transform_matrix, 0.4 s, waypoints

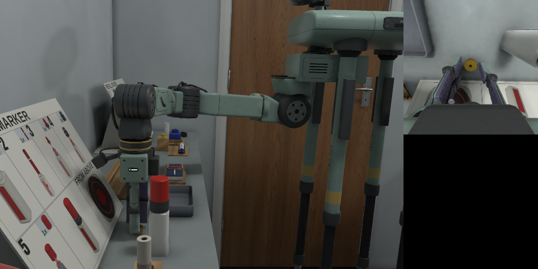R 631 485 31, 0 0 -100, -9 100 0, 38. Base. Camera 490 1203 359, 1 -98 -20, -100 -2 3
matrix: -0.996 -0.086 0.001 0.631 -0.086 0.996 -0.002 0.485 0.000 -0.002 -1.000 0.031; gripper: 0.038
base: 0.000 0.000 0.000

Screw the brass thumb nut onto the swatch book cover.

matrix: -0.996 -0.085 0.001 0.631 -0.085 0.996 -0.001 0.485 -0.001 -0.001 -1.000 0.024; gripper: 0.014
